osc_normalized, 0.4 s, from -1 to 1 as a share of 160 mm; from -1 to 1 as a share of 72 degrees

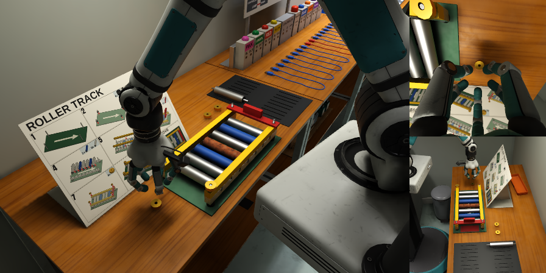R 444 259 95, 0 0 -100, 61 80 0, 42, tips 0 -29 147, 28 -9 147, 17 24 147, -17 24 146, -27 -9 146. Base. Camera -41 501 662, 60 -50 -63, -65 -76 -1

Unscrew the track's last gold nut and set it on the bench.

[-0.149, -0.176, 0.091, 0.001, -0.001, -0.639, 0.47, 0.000, 0.000, 0.000, 0.000, 0.000, 0.000, 0.000, 0.000, 0.000, 0.000, 0.000, 0.000, 0.000, 0.000, 0.000, 0.000, 0.000, 0.000]
